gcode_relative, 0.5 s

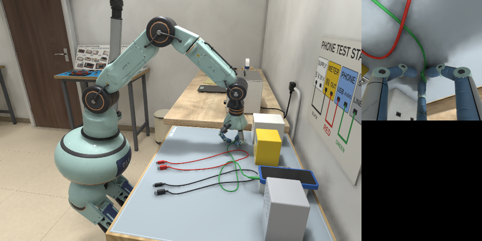R 522 77 5, 1 18 -98, -53 83 14, 23, tips 0 -19 132, 17 10 133, -18 10 132. Base. Camera 510 -870 489, -21 90 -38, 97 22 -2

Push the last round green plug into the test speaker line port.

G91 G1 X-0.2 Y0.8 Z4.7 A0.0 B0.0 C-0.5 S23.7
